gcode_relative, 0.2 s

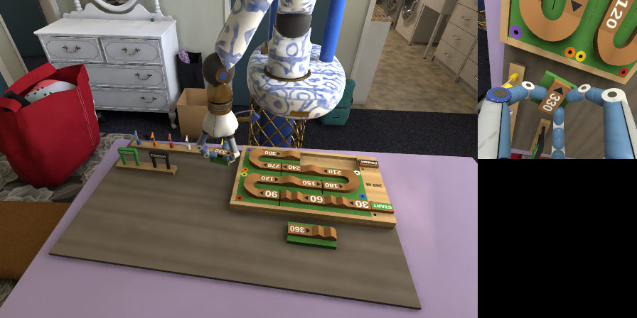R 401 -188 78, 1 0 -100, 96 -26 1, 29, tips 0 -25 133, 17 12 132, -17 12 131. Base. Camera 1018 -97 594, -76 -5 -65, -7 100 0

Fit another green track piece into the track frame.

G91 G1 X-7.7 Y42.5 Z11.3 A0.0 B0.2 C1.7 S14.5
M100 (thumb) 0.0 0.4 -1.0
M100 (index) 0.7 -1.4 -0.5
M100 (middle) -0.9 -0.3 0.3
